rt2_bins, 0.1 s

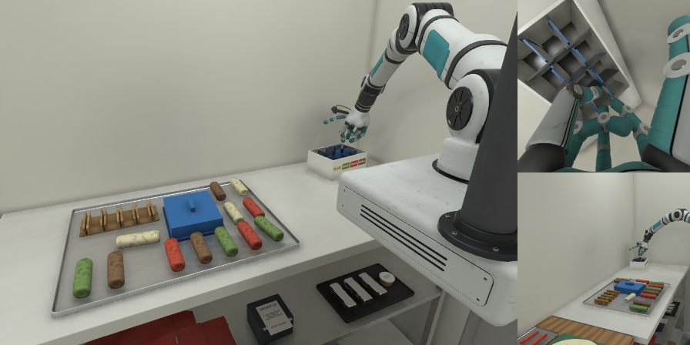R 776 -320 993, 40 3 -92, 12 -99 2, 21, tips 0 -18 147, 111 -36 130, 11 15 147, -11 15 146, 20 6 93. Base. Camera -225 537 1375, 84 -38 -39, -41 -91 0

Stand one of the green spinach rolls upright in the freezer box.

0 128 128 128 128 128 128 192 128 128 128 128 128 128 130 131 130 128 128 128 128 128 128 128 128 128
